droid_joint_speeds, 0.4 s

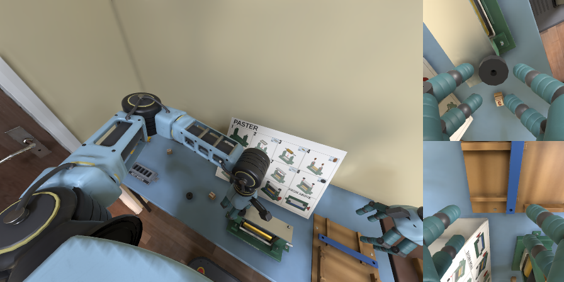R joints 73 74 -81 101 96 -77 -155, 456 -325 141, 0 24 -97, -100 0 0, 66, tips 19 -41 131, 19 41 131, -19 41 131, -19 -41 131. L joints 89 30 -99 125 -96 83 -113, 327 49 149, 0 1 -100, -89 46 0, 39, tips 19 28 131, 19 -28 131, -19 -20 130, -19 20 130. Torso joints 714. Base. Camera 125 37 636, 62 34 -71, 48 -88 0

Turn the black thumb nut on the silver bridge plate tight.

[0.00, 0.00, 0.00, 0.00, 0.00, 0.00, 0.00, 0.41, 0.000, 0.000, 0.000, 0.000, 0.000, 0.000, 0.000, 0.000, 0.000, 0.000, 0.000, 0.000, -0.09, -0.04, 0.06, 0.10, -0.07, 0.09, 2.28, 0.67, 0.000, -0.003, 0.000, 0.000, 0.000, 0.000, 0.000, -0.003, 0.001, 0.000, 0.003, 0.001, 0.000, 0.000, 0.000, 0.000]
